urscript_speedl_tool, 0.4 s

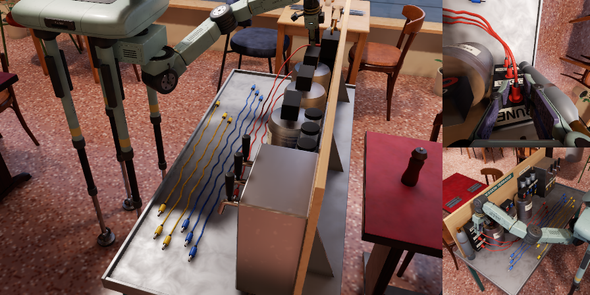R 391 655 1560, 21 96 16, 29 -22 93, 26. Base. Camera 922, 0 62 79, 100 0 0

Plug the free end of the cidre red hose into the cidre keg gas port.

speedl(in_tool([0.024, -0.012, -0.038, 0.01, 0.00, 0.03]), a=5)
rq_move(201)
set_base([0.000, 0.000, 0.000])
